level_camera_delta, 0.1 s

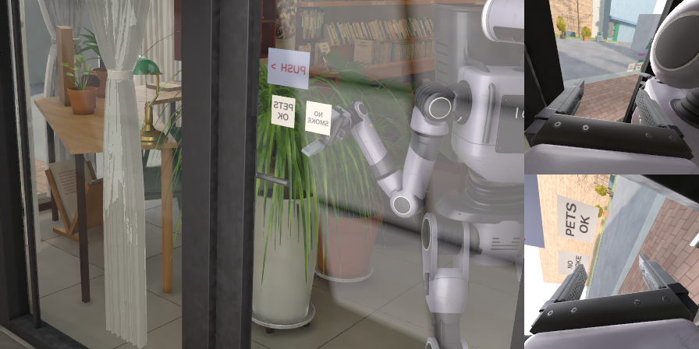R 152 406 1746, -59 15 -79, -28 88 37, 94. L 796 172 1591, -97 10 -23, -23 3 97, 94. Camera 1473, 1 28 96, 100 -3 0

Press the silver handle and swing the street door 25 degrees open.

R484543539510525486500 L500500500
